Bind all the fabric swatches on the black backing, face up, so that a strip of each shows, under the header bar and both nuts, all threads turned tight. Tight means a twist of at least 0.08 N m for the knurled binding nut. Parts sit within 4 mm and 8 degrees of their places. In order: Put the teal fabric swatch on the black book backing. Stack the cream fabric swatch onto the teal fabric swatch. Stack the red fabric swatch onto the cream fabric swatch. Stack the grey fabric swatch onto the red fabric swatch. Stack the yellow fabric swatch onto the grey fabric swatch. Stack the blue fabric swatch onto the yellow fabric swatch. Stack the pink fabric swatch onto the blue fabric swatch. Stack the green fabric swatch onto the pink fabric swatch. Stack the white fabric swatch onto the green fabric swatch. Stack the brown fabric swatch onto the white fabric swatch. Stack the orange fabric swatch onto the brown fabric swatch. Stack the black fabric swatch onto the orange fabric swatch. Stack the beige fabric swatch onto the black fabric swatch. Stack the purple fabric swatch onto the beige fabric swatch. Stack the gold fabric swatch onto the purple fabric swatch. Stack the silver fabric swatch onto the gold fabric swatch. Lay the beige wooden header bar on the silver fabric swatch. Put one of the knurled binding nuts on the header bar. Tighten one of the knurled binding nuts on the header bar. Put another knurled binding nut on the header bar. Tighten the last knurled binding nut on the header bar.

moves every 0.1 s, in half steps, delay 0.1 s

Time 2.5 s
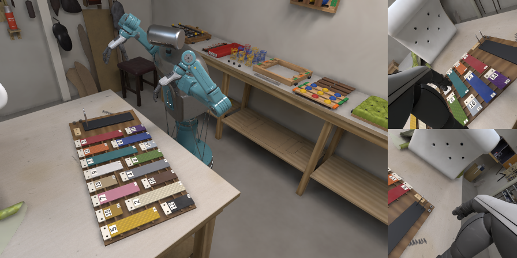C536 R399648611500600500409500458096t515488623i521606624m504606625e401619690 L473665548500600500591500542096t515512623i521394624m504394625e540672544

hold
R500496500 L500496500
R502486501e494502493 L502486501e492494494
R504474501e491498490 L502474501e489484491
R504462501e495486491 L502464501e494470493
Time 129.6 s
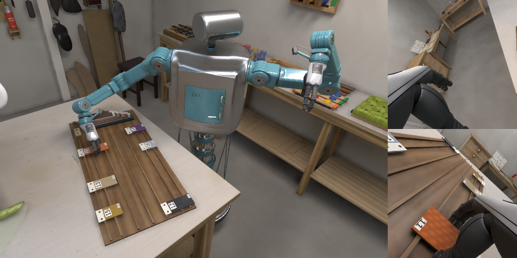C536 R386727515500600500548500412053t515510624i521578625m504578625e407672595 L609620475500600500523500597096t515512623i521394624m504394625e655625526

hold
R500496500t501528496i500482497m500488498
R500480500t502528495
R499460504
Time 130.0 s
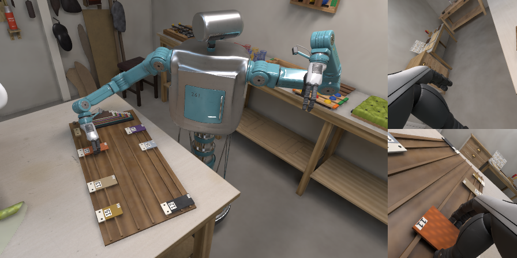C536 R386725515500600500548500412052t515510625i521577625m504577626e407672595 L609620475500600500523500597096t515512623i521394624m504394625e655625526

R495444526
R491434548
R489432570
R486436583499500498500
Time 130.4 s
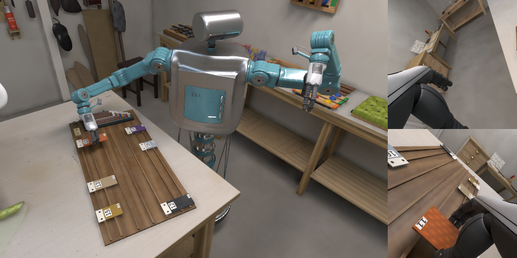C536 R384712524500600500548500412052t516510624i521577625m504577626e407667603 L609620475500600500523500597096t515512623i521394624m504394625e655625526

R485440587
R483442588
R484442590
R484442590
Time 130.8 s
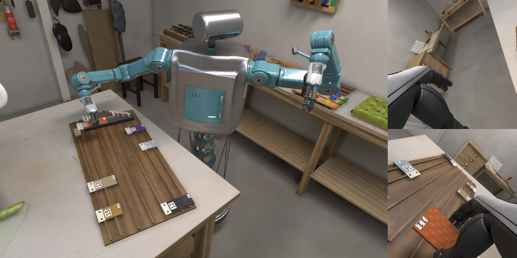C536 R380699543500600499548499412052t516510624i521577625m504577626e412665613 L609620475500600500523500597096t515512623i521394624m504394625e655625526

R485450594
R484462598
R484480598
R482496592
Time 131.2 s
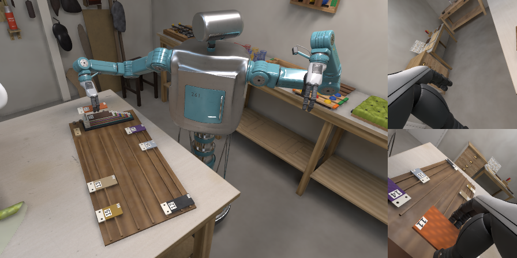C536 R376691565500600499548499412052t516510624i521577625m504577626e417664620 L609620475500600500523500597096t515512623i521394624m504394625e655625526

R487508570
R492512544
R496508522
hold
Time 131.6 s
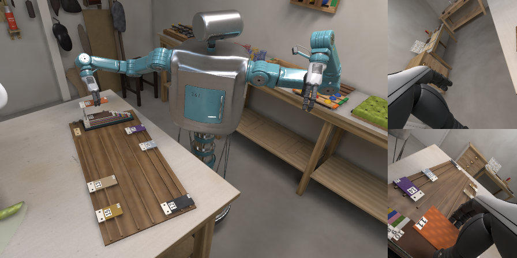C536 R375692574501600499548499412052t516510624i521577625m504577626e420663623 L609620475500600500523500597096t515512623i521394624m504394625e655625526

R500502500
hold
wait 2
R501512498
R501526496500498500500e505502503
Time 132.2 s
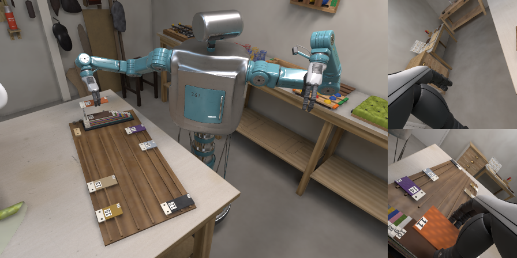C536 R375693574500600500548500412052t516510624i521577625m504577626e420664623 L609620475500600500523500597096t515512623i521394624m504394625e655625526

R501534496
R501532498500498500500
R500526500
R500518500
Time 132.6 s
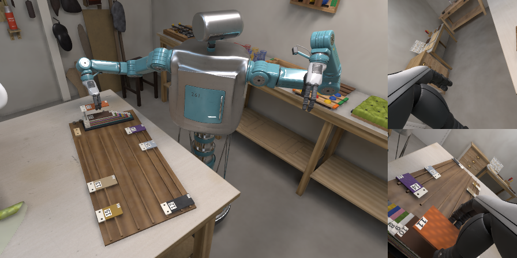C536 R375699573501600500549500413052t516510624i521577625m504577626e421665623 L609620475500600500523500597096t515512623i521394624m504394625e655625526

hold
R500502500
hold
hold
R500514500
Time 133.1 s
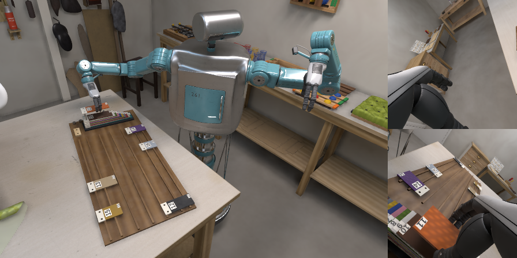C536 R375701573500600500549499413052t516510624i521577625m504577626e421665623 L609620475500600500523500597096t515512623i521394624m504394625e655625526

R500530500t500528495
R500544500
R500548500
R500542500
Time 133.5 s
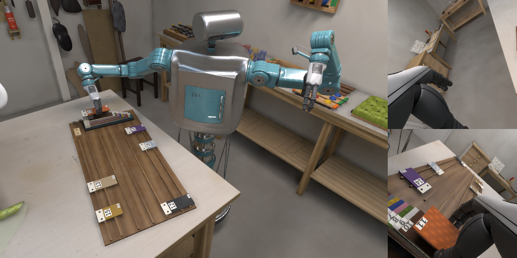C536 R375708573501600500549499413052t515510624i521577625m504577626e422668622 L609620475500600500523500597096t515512623i521394624m504394625e655625526

R501528502
R500514500
hold
hold
